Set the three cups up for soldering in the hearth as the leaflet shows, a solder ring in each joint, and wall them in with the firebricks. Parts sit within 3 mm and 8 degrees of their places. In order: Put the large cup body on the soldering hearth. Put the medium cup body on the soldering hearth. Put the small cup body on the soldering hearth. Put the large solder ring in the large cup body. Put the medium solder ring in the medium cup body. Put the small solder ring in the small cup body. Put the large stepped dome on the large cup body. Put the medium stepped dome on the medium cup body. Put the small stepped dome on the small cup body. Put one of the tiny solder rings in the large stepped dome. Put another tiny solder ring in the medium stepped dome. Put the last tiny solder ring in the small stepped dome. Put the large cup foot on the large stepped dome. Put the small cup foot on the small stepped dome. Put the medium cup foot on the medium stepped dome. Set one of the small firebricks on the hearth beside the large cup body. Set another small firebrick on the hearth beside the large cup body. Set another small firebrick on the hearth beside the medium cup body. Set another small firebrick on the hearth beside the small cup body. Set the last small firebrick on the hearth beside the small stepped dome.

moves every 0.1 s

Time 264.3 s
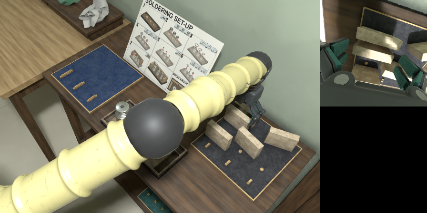C553 R573720413500600500566500425112e497620330

R500502501
R499500501
hold
hold
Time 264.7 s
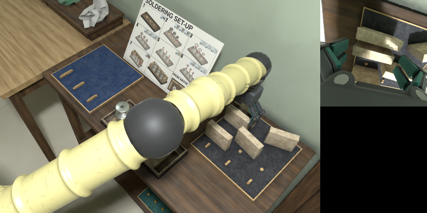C553 R573720413500600500566500425112e497621330

R499502500
R499506500
R499510500
R499511500
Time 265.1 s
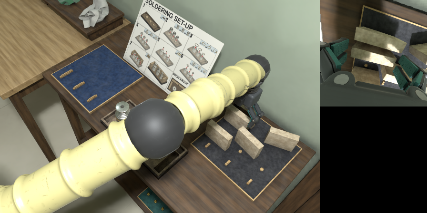C553 R573723413500600500566500425112e497622330

R499512500
R499511500
R499508499
R499505499
